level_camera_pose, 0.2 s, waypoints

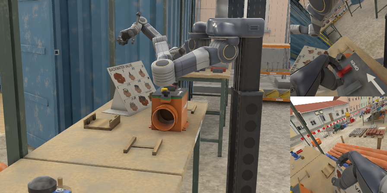R -105 143 2157, 15 57 -81, -98 0 -19, 44, tips 15 17 124, 23 76 126, 6 76 125, -10 40 66, -21 39 60. L 121 326 1850, 0 100 0, -28 1 -96, 23, tips 15 -28 124, 24 -66 125, 6 -66 125, -10 -40 64, -22 -39 59. Base. Camera 544, 0 21 98, 100 0 0
R474536789515557419402500481044t500500500i500500500m500500500r500500500l500500500 L530581713500600500472501404023t500500500i500500500m500500500r500500500l500500500 B500500500

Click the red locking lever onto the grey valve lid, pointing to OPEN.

R474536789515557419402500481043r500500499 L528582711501600500472501404023m500501500r500500501l501500501
